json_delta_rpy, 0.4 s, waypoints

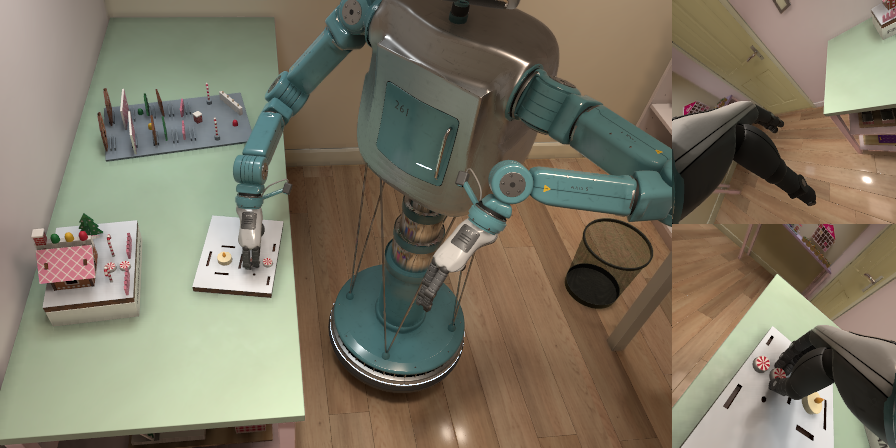R 473 -165 34, -3 2 -100, 79 62 -1, 16, tips 15 32 125, 21 62 126, 4 63 125. L 412 294 313, 0 0 -100, -100 0 0, 96, tips 15 12 123, 21 -106 124, 4 -106 125. Base. Camera 1052 567 1162, -52 -44 -73, -69 73 6

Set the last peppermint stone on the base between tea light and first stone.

{"right": {"position": {"x": 0.0, "y": -0.1, "z": -0.2}, "grip": 0.22, "thumb": {"thumb_x": -0.1, "thumb_y": -3.2, "thumb_z": 0.0}, "index": {"index_x": 0.2, "index_y": 3.5, "index_z": 0.0}, "middle": {"middle_x": 0.0, "middle_y": 3.1, "middle_z": 0.0}}}
